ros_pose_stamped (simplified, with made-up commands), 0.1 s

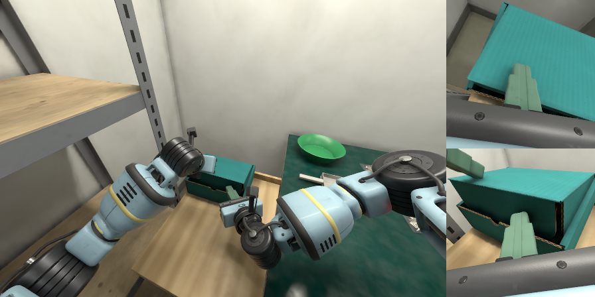R 562 -81 98, 95 16 -26, 17 -99 1, 0. L 647 -6 138, 63 -24 -74, -35 -94 0, 0. Base. Head -8 36. Camera 217 -11 525, 80 -11 -59, -14 -99 0
right_pose: {position: {x: 0.5620, y: -0.0808, z: 0.0977}, orientation: {x: -0.791, y: -0.068, z: -0.607, w: 0.048}}
right_gripper: {position: 0.0000}
left_pose: {position: {x: 0.6475, y: -0.0063, z: 0.1379}, orientation: {x: 0.917, y: -0.165, z: 0.358, w: 0.065}}
left_gripper: {position: 0.0000}
base: {forward: 0.0000, left: 0.0000, turn_left: 0.000}
head: {pan: -0.137, tilt: 0.630}

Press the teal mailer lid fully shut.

right_pose: {position: {x: 0.5607, y: -0.0826, z: 0.0967}, orientation: {x: -0.792, y: -0.065, z: -0.606, w: 0.045}}
right_gripper: {position: 0.0043}
left_pose: {position: {x: 0.6466, y: -0.0052, z: 0.1329}, orientation: {x: 0.917, y: -0.166, z: 0.357, w: 0.065}}
base: {forward: 0.0000, left: -0.0001, turn_left: 0.000}
